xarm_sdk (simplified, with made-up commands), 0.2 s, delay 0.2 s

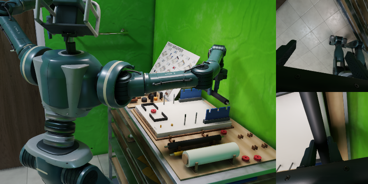R 533 -453 133, 0 0 -100, 76 -65 0, 25. L 357 412 328, 0 0 -100, 0 -100 0, 110. Base. Camera -768 -771 640, 80 46 -37, 51 -86 3
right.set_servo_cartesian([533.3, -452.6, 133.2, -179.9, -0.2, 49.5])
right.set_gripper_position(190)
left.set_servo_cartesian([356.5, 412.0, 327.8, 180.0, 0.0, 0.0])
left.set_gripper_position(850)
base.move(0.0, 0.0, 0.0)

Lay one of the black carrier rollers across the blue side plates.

right.set_servo_cartesian([531.9, -452.6, 126.9, -179.9, -0.2, 49.5])
right.set_gripper_position(105)
left.set_servo_cartesian([356.4, 412.0, 327.8, 180.0, 0.0, 0.0])
